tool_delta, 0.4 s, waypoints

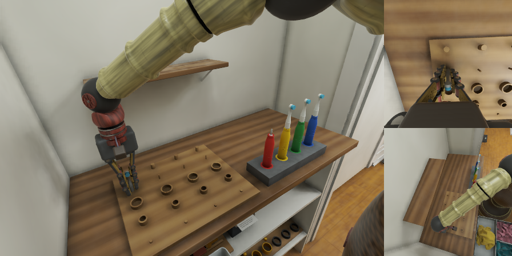R -212 396 408, 1 100 0, 87 -1 49, 11. Base. Camera 432, -3 47 88, 100 7 0

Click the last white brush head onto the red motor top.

R492518466500500500489 B500500500
